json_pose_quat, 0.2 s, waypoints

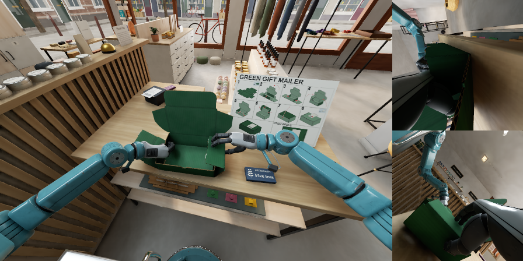R 496 -39 906, 12 66 -74, -1 75 66, 52, tips 15 13 124, 21 80 125, 4 80 125. L 518 191 855, 84 -7 -54, 8 100 1, 0, tips 14 -38 123, 17 -51 124, 4 -51 124. Base. Head 8 45. Camera 163 11 1327, 70 10 -71, 14 -99 0
{"right": {"position": [0.496, -0.039, 0.906], "rotation": [0.056, 0.015, 0.934, 0.353], "gripper": 0.052, "thumb": [0.015, 0.013, 0.124], "index": [0.021, 0.080, 0.125], "middle": [0.004, 0.080, 0.125]}, "left": {"position": [0.518, 0.191, 0.855], "rotation": [0.482, 0.038, 0.875, -0.017], "gripper": 0.000, "thumb": [0.014, -0.038, 0.123], "index": [0.017, -0.051, 0.124], "middle": [0.004, -0.051, 0.124]}, "base": [0.000, 0.000, 0.000], "head": [0.139, 0.784]}

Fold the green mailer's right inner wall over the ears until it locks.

{"right": {"position": [0.497, -0.027, 0.901], "rotation": [0.058, 0.020, 0.957, 0.285], "thumb": [0.015, 0.014, 0.124]}, "left": {"position": [0.517, 0.190, 0.847], "rotation": [0.493, 0.039, 0.869, -0.019], "thumb": [0.017, -0.058, 0.115], "index": [0.019, -0.037, 0.118], "middle": [0.005, -0.047, 0.122]}}
